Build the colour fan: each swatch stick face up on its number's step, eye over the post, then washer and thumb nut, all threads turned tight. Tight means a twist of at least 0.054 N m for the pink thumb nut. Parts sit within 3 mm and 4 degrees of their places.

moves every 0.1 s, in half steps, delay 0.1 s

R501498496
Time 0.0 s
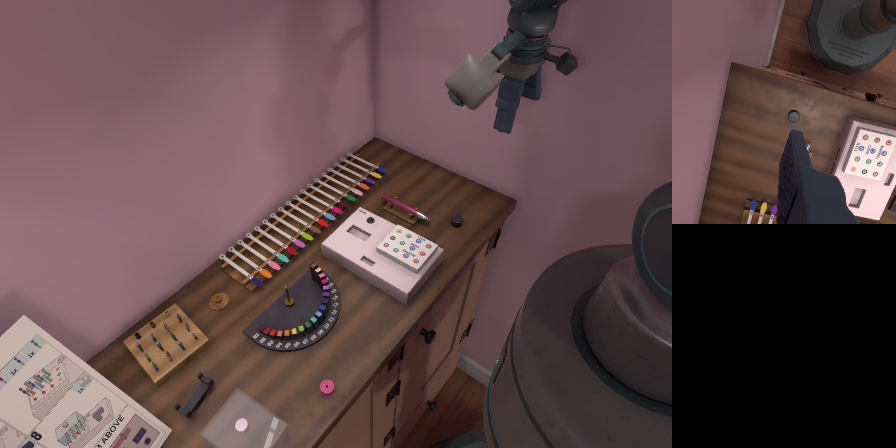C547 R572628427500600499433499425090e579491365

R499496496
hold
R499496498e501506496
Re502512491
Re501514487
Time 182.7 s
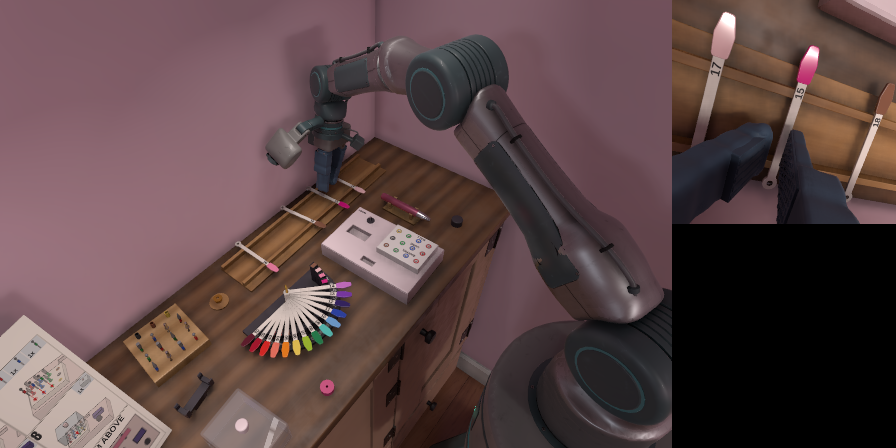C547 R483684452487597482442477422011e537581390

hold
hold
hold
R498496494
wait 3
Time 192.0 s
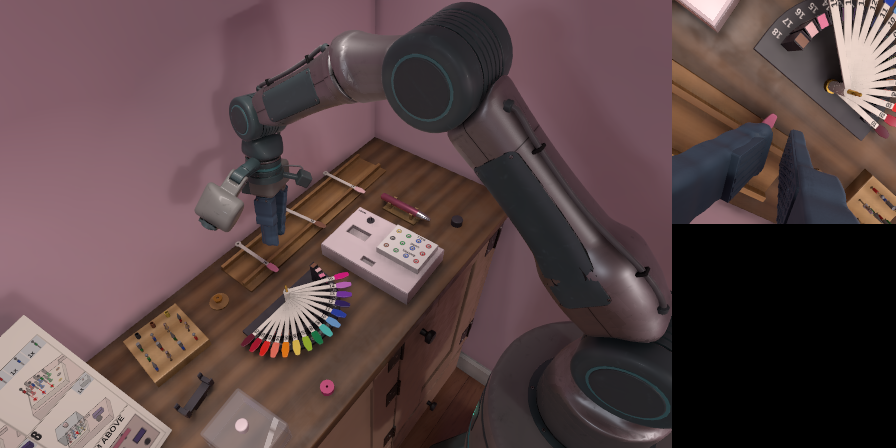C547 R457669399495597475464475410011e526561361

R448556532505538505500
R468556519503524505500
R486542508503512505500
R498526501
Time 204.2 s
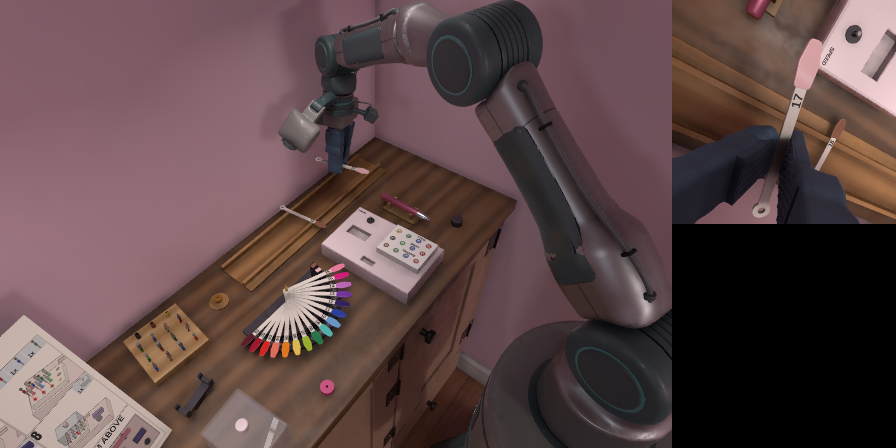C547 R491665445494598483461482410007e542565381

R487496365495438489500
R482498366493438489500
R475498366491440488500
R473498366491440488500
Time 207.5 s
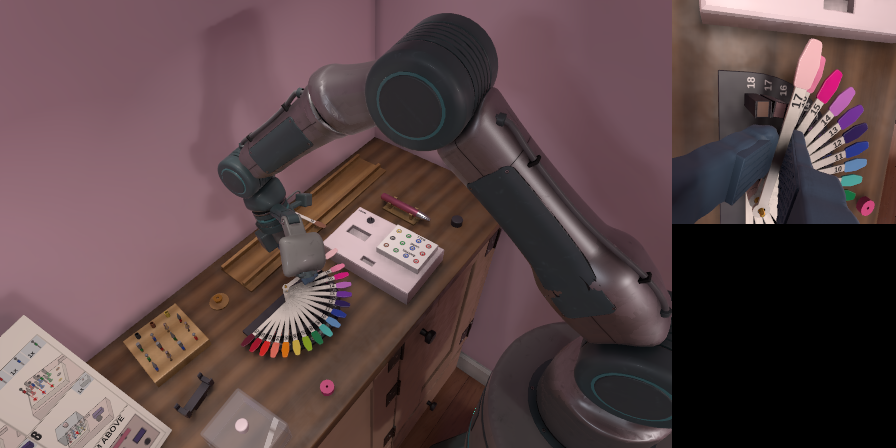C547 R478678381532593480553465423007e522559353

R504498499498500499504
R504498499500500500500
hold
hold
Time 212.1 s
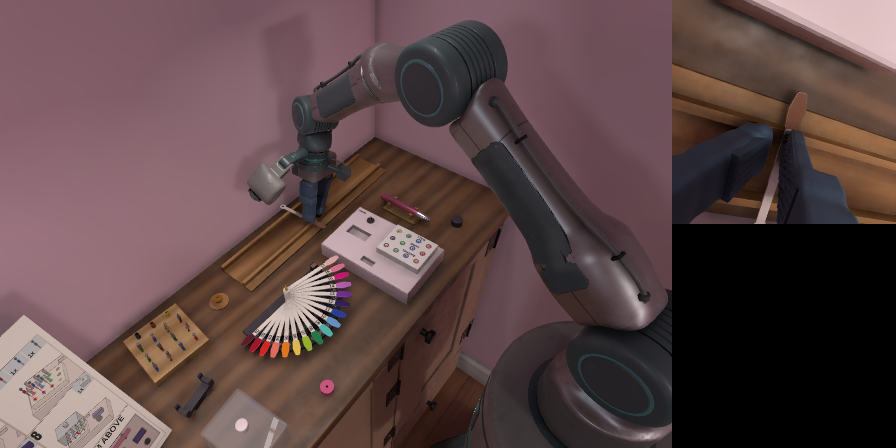C547 R475688431487597482444478420011e532572380

R499502490500518500500
R502500491500512500500
hold
R501494496
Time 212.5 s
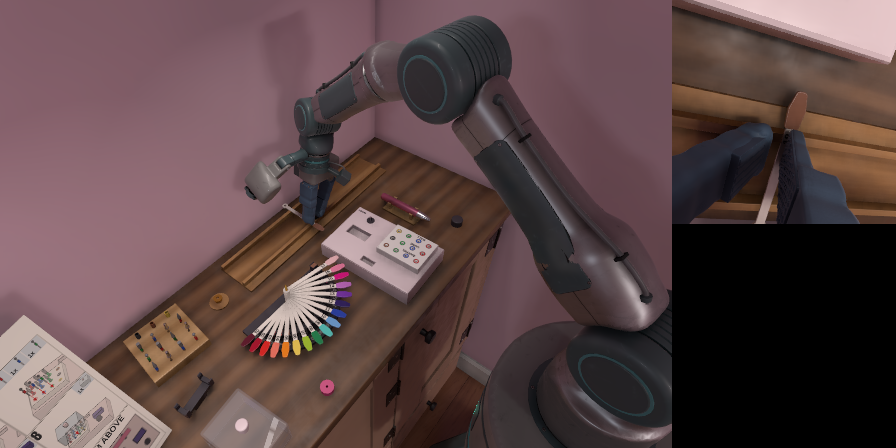C547 R475688429485597483436478427011e533570379

R496486501
R476478521500496500500
R460474537500494500500
R468484529
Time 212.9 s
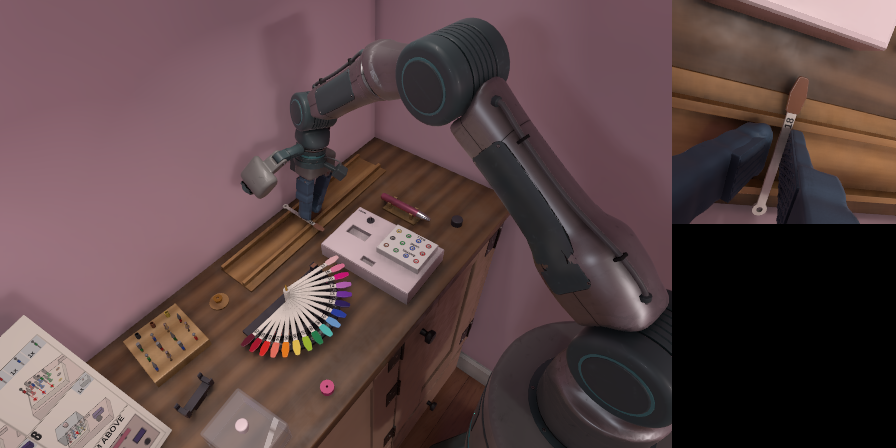C547 R472685432486597483437478426011e533571379

R488492509
hold
hold
R493506489501502502500
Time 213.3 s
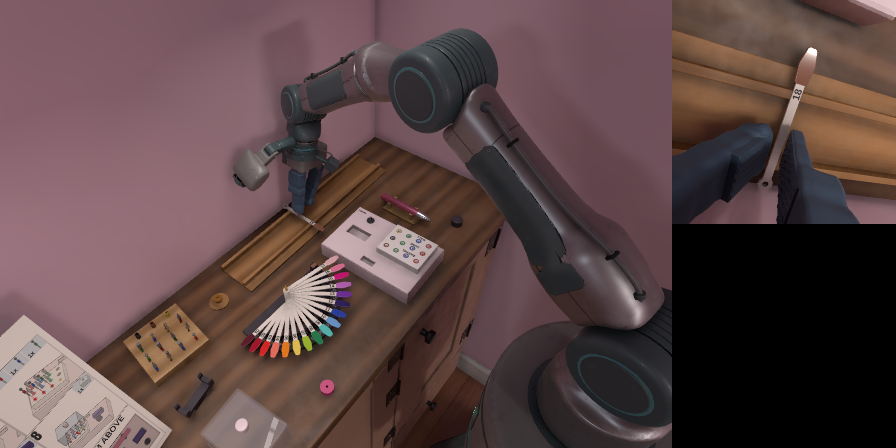C547 R469684435486597483437478425011e531575381

R488514485501506502500
R490520486
R498518492
R501518498
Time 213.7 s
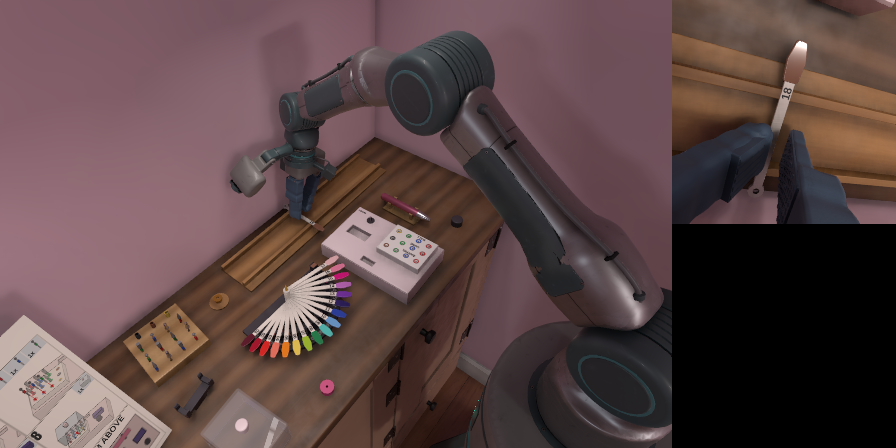C547 R467687433485597483436477427011e530575380

R502518499
R501518498
R499514498
R499506498
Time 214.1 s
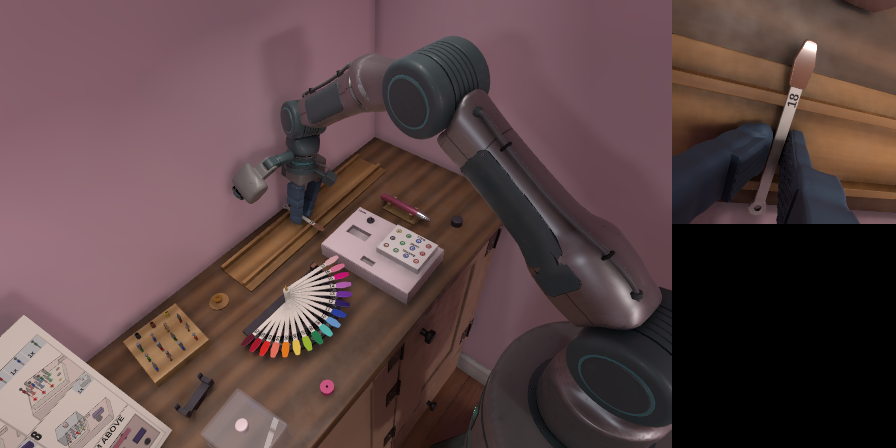C547 R467691433485597483436477427011e529577381

R499502498500500500496
hold
hold
hold
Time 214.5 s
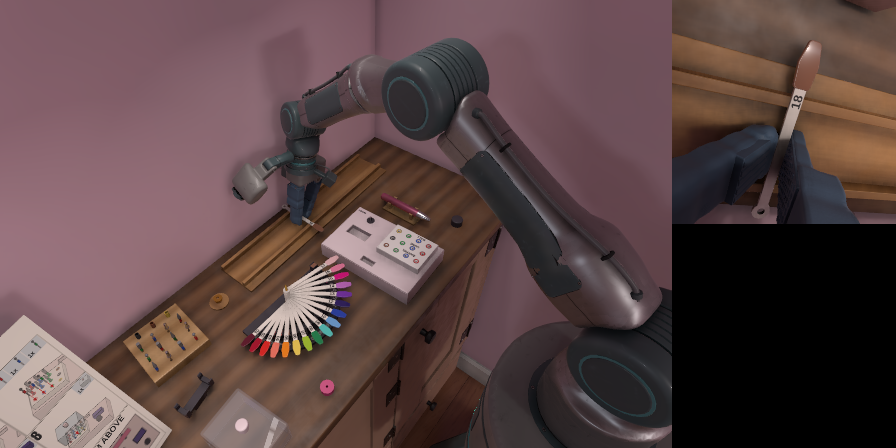C547 R467691433485597483436477427007e528578382

hold
hold
R501490498
R501474498
R504444493502496499500
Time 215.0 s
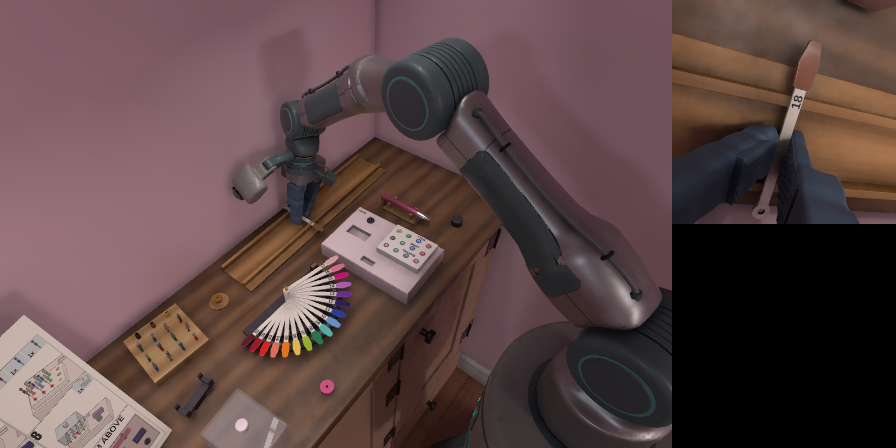C547 R467691433485597483436477427007e529578381

R507420486504490499500
R511408472505478497500
R517408456506464492500
R521424439508448490500
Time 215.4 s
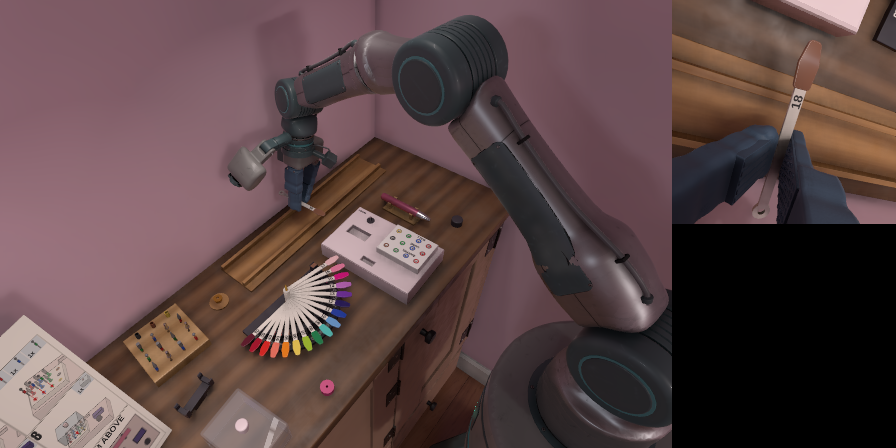C547 R469675429488598484444480420007e531569376

R523446424507434486500
R524470411504424482500
R524488403501416481500
R523496399497412480500
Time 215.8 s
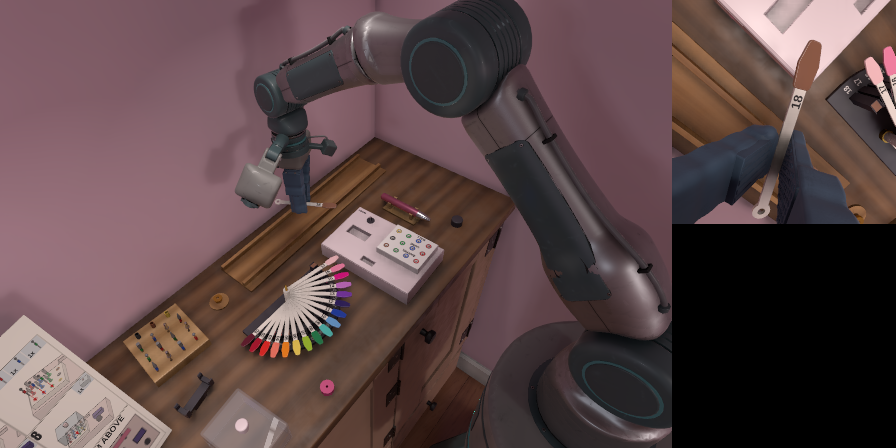C547 R473665414504599487487488402007e532558365

R521498397492414479500
R516498403489420480500
R510500413487426481500
R507504426487438483500
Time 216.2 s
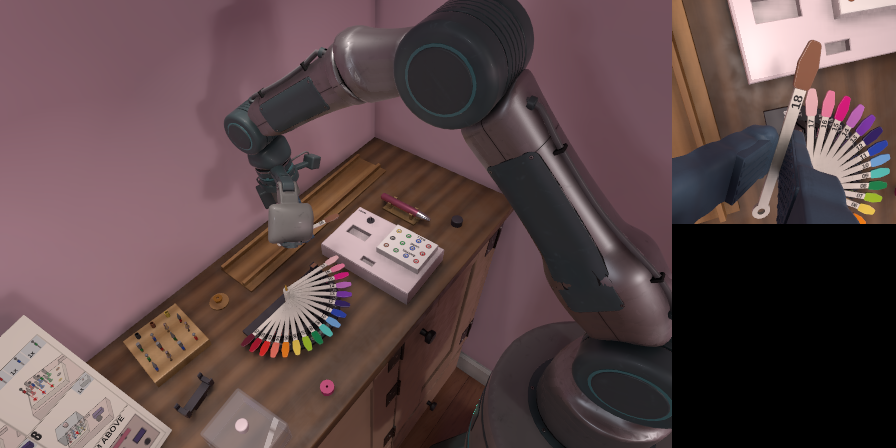C547 R477665394524597491542481411007e529553354

R505512441488454485500
R504524460489470490500
R502532477492482494500
R502528491497492497500
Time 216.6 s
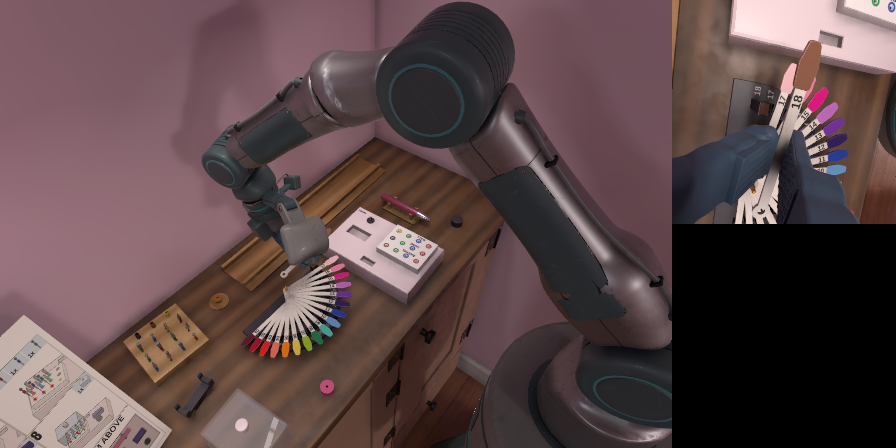C547 R478669383535593493565470430007e524555349

R503518495
R503508497
hold
hold
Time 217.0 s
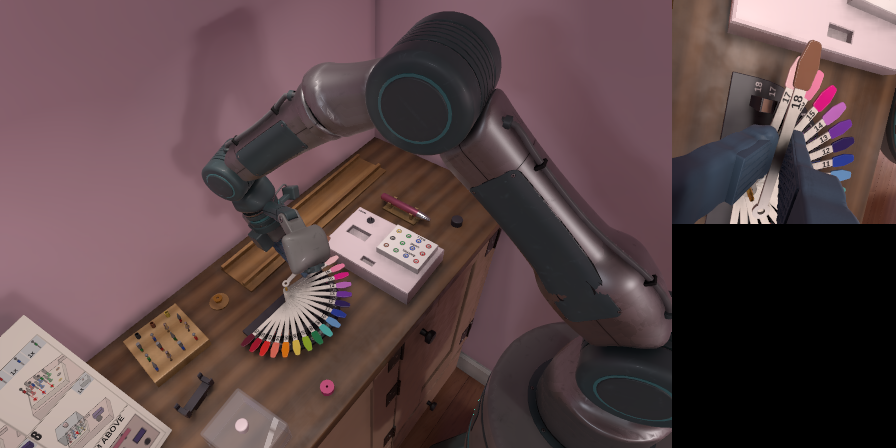C547 R478673382536593493566469432007e522557349

hold
hold
R502498501
R503496503
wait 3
